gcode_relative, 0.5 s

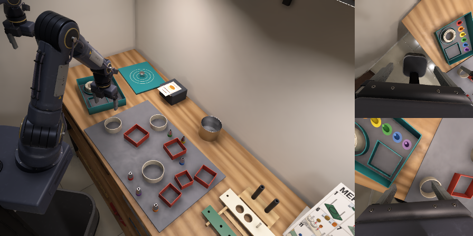R 387 -301 962, 0 0 -100, -26 -97 0, 95. L 472 57 1154, 0 0 -100, 0 -100 0, 110. Base. Camera -399 -638 1791, 68 -1 -73, 11 -99 12

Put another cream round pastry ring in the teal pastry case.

T1 G91 G1 X-52.0 Y-39.7 Z-21.7
T2 G91 G1 X-0.1 Y-0.4 Z0.0
